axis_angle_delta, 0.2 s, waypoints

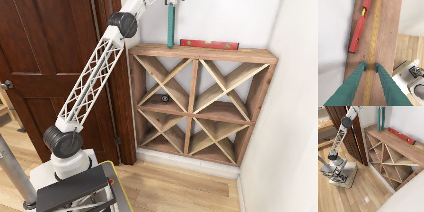R 368 -880 1188, 1 -1 -100, -72 69 -2, 50. Camera -794 -103 1447, 74 -43 -51, -50 -87 0

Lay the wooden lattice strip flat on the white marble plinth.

position: 0.2 0.0 -0.5; rotation: -0.63 -0.77 0.03 0.2
